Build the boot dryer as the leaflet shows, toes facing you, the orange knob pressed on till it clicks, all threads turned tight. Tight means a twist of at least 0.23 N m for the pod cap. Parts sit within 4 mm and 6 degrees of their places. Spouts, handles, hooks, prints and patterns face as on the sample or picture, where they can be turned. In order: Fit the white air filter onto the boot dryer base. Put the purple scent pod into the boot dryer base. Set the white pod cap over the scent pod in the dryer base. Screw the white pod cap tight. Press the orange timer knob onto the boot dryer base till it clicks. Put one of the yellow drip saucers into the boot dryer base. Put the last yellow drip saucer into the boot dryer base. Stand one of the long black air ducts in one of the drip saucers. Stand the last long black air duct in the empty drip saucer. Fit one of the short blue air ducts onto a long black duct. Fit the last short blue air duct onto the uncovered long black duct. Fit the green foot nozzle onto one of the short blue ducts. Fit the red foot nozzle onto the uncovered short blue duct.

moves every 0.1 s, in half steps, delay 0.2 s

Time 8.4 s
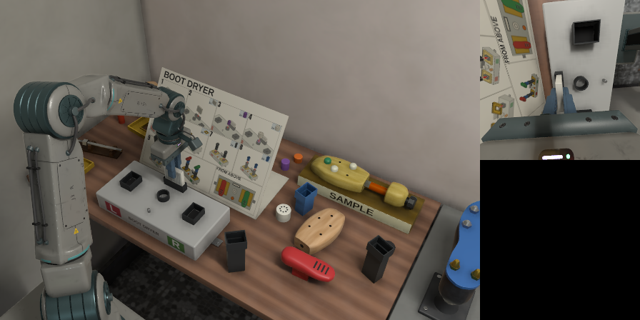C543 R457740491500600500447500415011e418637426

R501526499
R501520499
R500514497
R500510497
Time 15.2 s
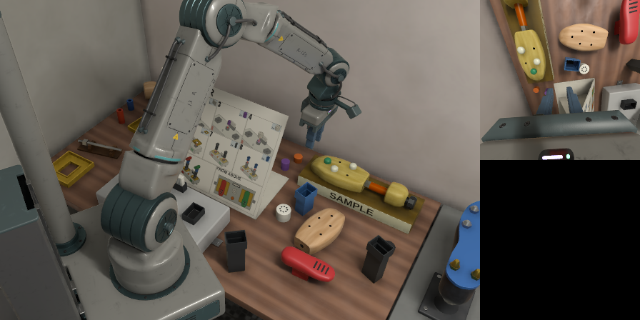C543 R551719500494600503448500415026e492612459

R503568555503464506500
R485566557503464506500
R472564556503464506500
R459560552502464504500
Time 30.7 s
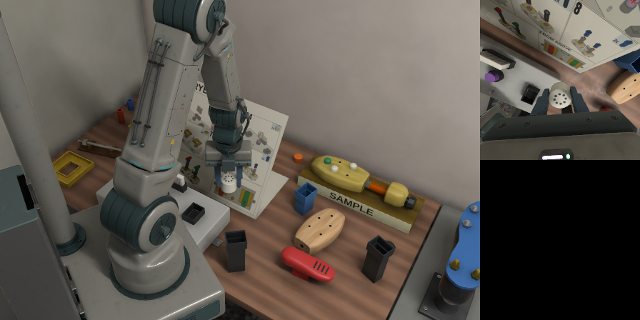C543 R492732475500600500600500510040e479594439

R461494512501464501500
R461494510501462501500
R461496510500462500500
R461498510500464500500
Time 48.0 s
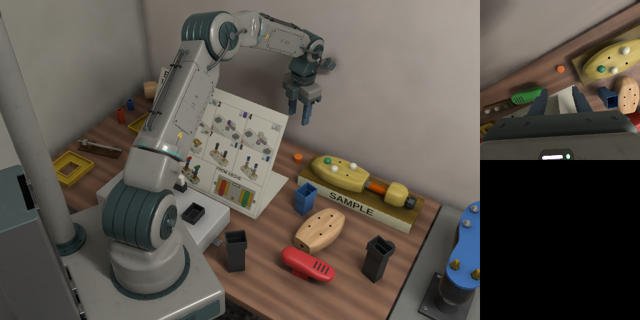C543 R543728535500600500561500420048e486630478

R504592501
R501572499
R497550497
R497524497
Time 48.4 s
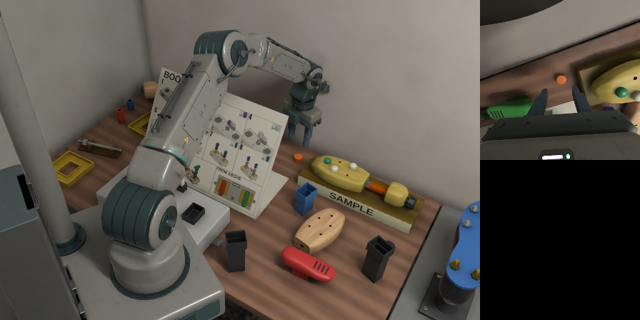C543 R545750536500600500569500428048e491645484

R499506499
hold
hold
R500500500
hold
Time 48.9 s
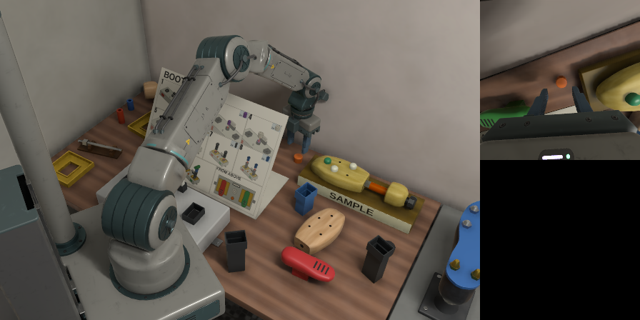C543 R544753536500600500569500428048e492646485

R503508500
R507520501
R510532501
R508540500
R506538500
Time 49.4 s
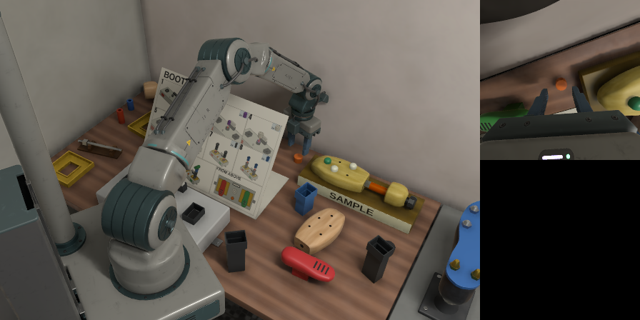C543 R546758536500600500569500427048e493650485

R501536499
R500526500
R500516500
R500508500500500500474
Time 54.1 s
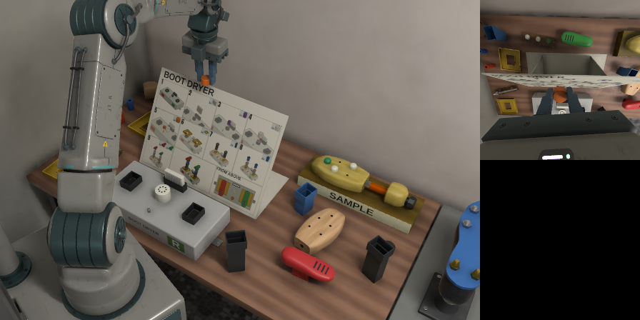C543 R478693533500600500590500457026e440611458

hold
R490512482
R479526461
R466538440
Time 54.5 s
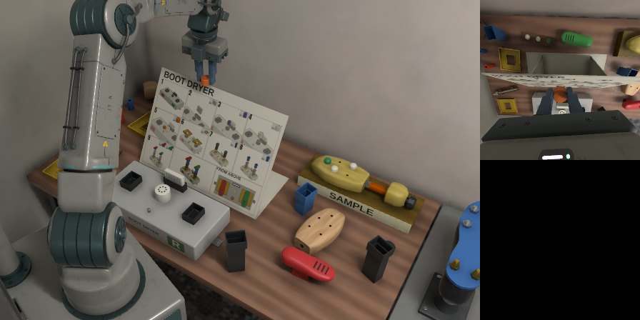C543 R477694532500600500590500457026e439610457

R458546428
R457552421
R454552418
R454552418
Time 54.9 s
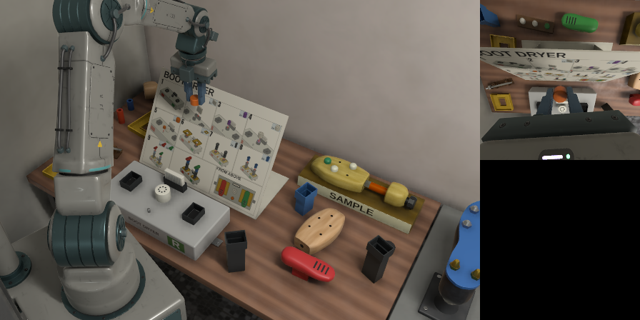C543 R469704517500600500590500457026e435603448

R457552418
R455554419
R454554418
R454554418e481490482
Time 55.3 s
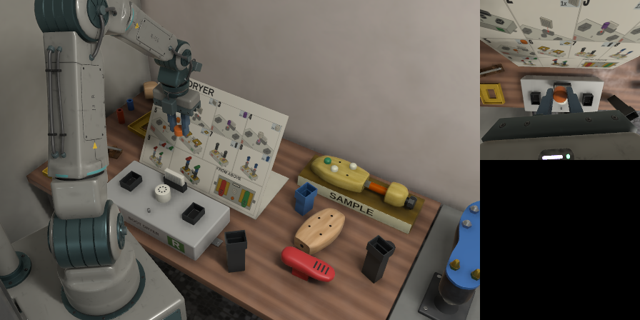C543 R459716500500600500590500457026e432598441

R454554418
R453552419
R455554419
R461556427
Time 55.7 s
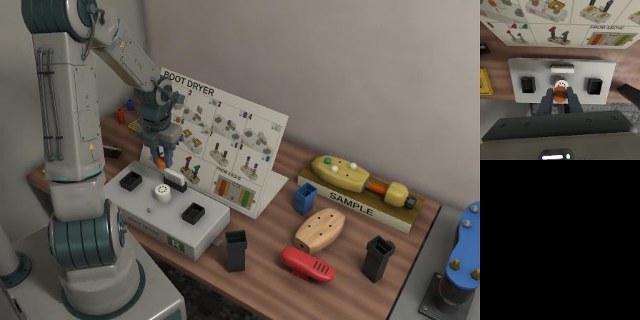C543 R449728482500600500590500457026e429596437

R467558439
R479554461
R488542481
R496524493
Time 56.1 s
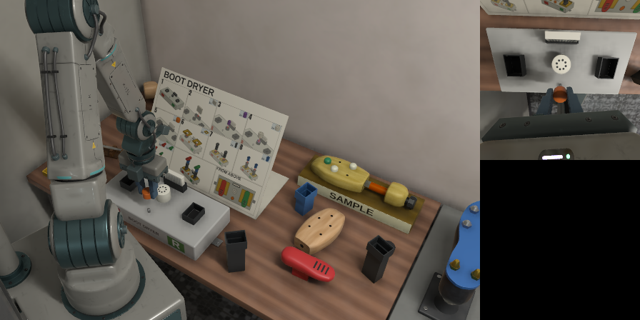C543 R442741469500600500590500457026e430599442

hold
hold
hold
hold
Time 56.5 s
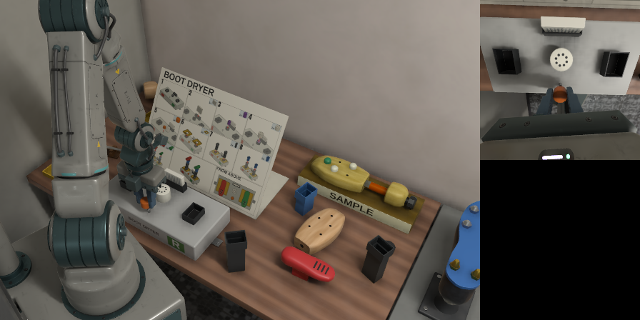C543 R441744468500600500590500457026e432601445

hold
R502506504
R504512507501500499500
R503518506
R501520501
R501516501
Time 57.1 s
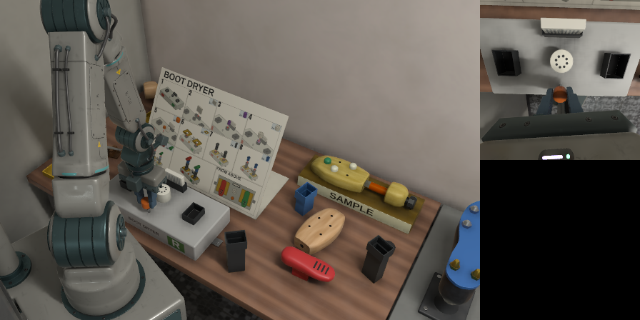C543 R442745469500600501590500457026e433602447

R501512501
R500510500
R501508499
hold
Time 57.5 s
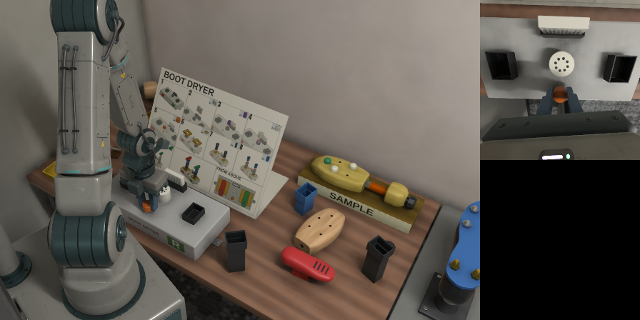C543 R442749469500600501590500457026e434604450

R500502500
R500500500
hold
hold
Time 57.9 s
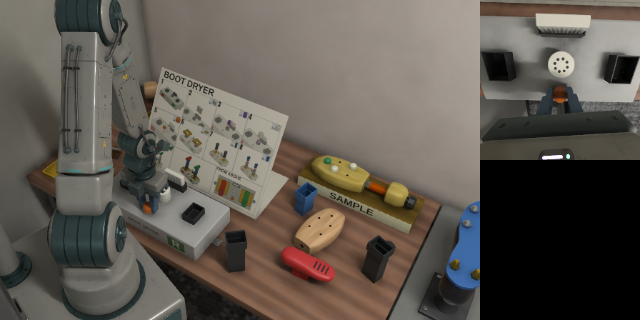C543 R442750469500600501590500457026e435605451

R500506500
R500512500
R500514500
R500512500
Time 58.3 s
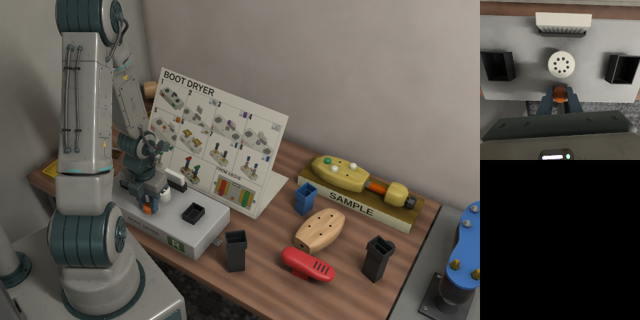C543 R442751469500600501590500457026e436606452

R500516500
R500522500
R500526500
R500528500
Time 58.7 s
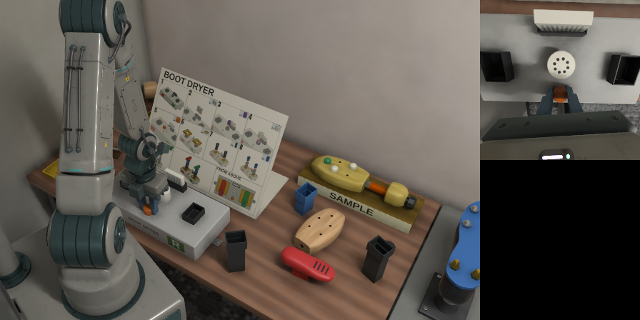C543 R442752469500600501590500457026e437607453

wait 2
R500514500
R499500501
R499498501
hold
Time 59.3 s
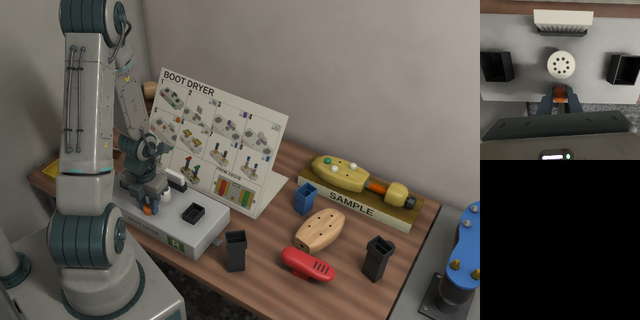C543 R442752469500600501590500457026e436607452

hold
R500498500500500500515
hold
hold
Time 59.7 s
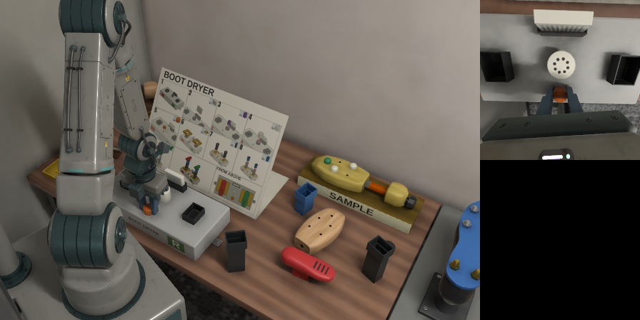C543 R442752469500600501590500457026e436607452

hold
R500500500
hold
hold
R500476500500506500500
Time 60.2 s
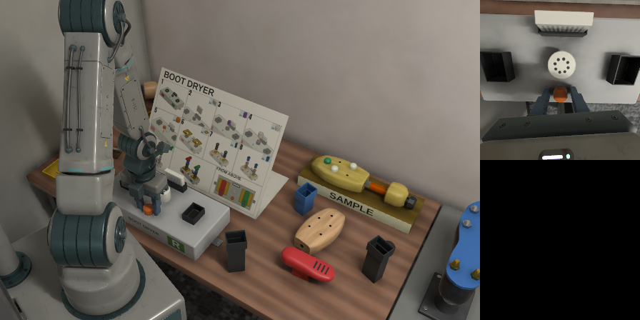C543 R442751469500600501590500457041e436606452

R499454504500512500500
R488444519501522499500
R476448540499532499500
R465464560499538499500
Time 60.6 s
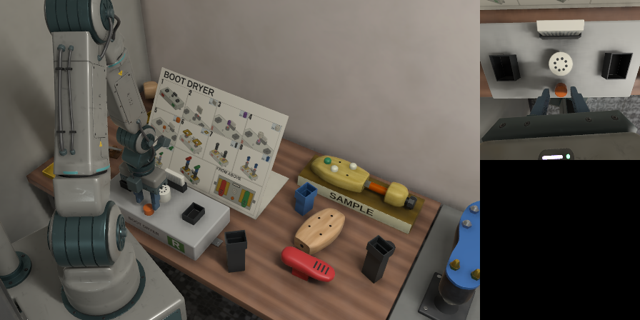C543 R441743471500600501586500449041e429601445

R458482573500538500500
R458494579500538500500
R461500582500538500500
R463502583500538500500
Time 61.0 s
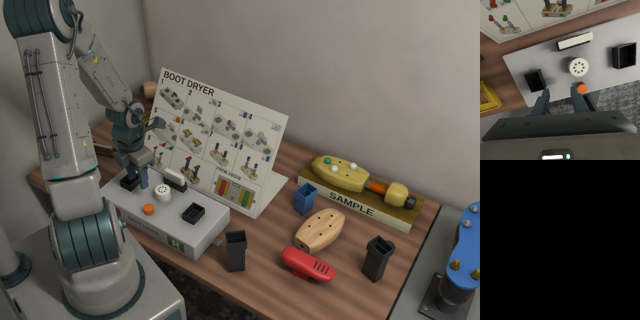C543 R432738485500600500568500427041e415603445

R465502583500538500500e450542530
R470502584501538501500e453544530
R471502586503538500480e460546531
R475502587501538499500
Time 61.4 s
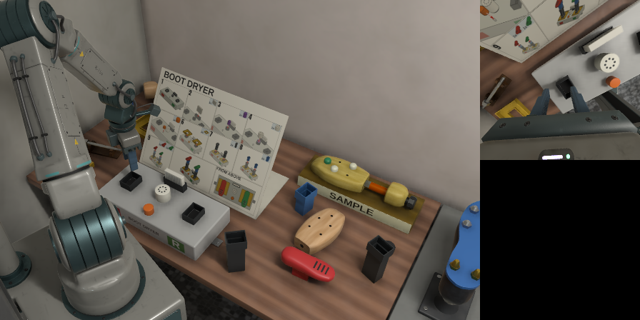C543 R425738504500600500544499410041e404612451

R480502588500538500500
R483502588501538501500
R487500589501538501500
R490500589500538500500
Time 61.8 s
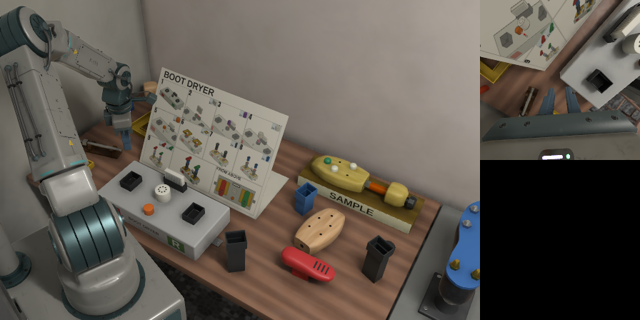C543 R420738523500600500516499401021e398623459

R492502589500538500500
R495504589503538500500
R498504589503538500500
R501512589501538501500
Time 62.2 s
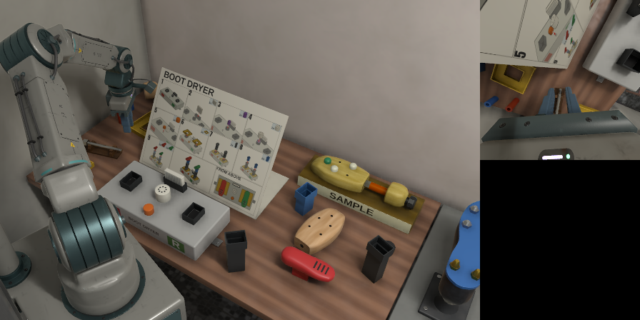C543 R418738540500600499491499400021e397634466

R502524585501538501500
R503538569501538501500
R503546549503538500500
R504544528503538500500
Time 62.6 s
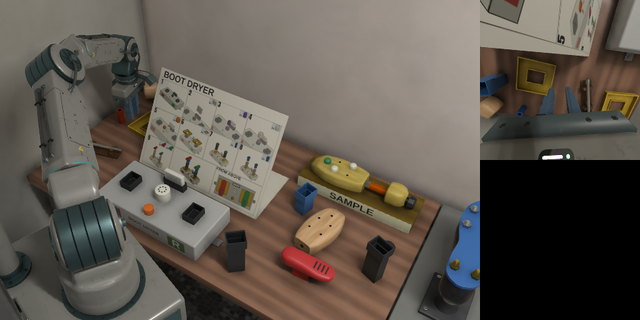C543 R418744560500600499460499408021e404656478

R502536513501534501500
R500518503500522500500
R500506500
hold
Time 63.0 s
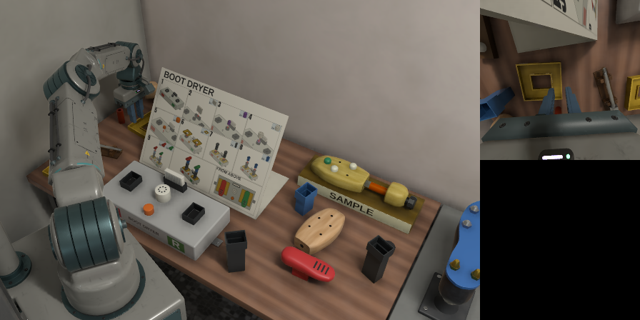C543 R418751564500600499439499421021e407665481

hold
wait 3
R503498500
hold
hold
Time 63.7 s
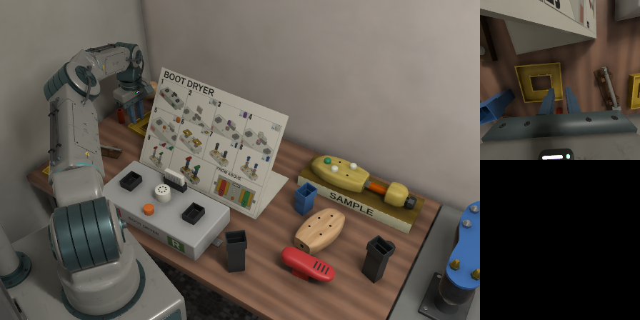C543 R418751564500600500439500421021e407665481

hold
R499510499
R498522496
R498530496
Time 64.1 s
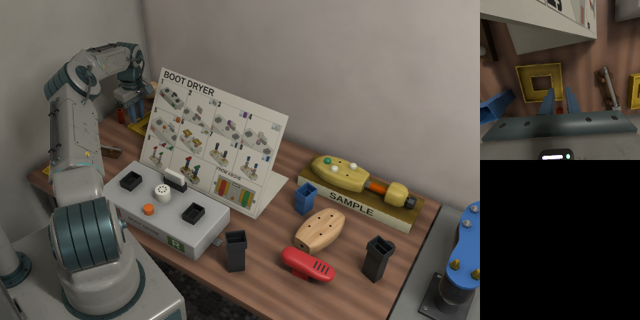C543 R418752564500600500439500421021e407665481

R501534496500502500500e493522499
R501540496
R500542497
R501534499
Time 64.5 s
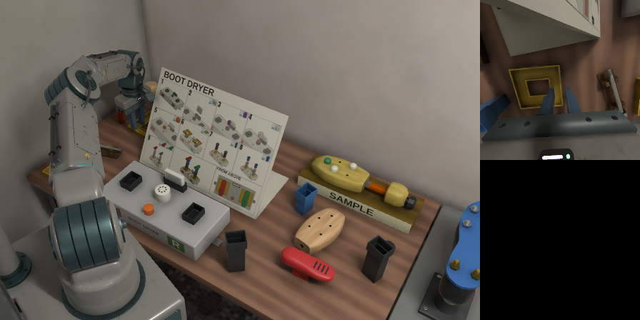C543 R418759563500600499438500421021e406670481

R501524499
R499516499
R500512500501500501479
R500506500
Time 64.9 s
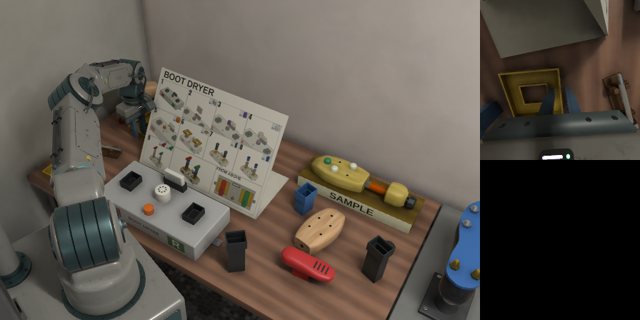C543 R418765563500600499438500421021e407674482

R500502500
R500502500
hold
hold
R500478500500500500500
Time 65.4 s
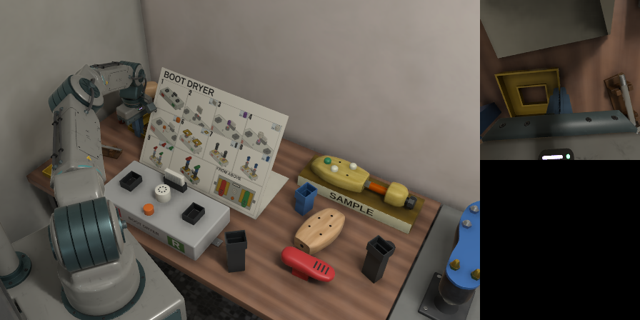C543 R418766563500600500438500421002e407674482

R499450499
R493422490500498500500
R485408481
R471408467500498500500
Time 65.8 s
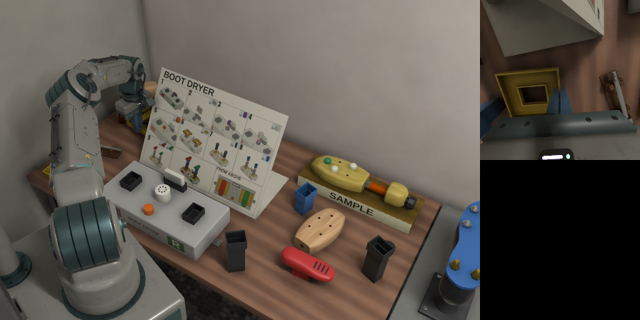C543 R418759562500600500439500421002e406670482

R459416450500496500500
R452428435e439414445
R451440423499498499500e438422438
R454456415499498499500
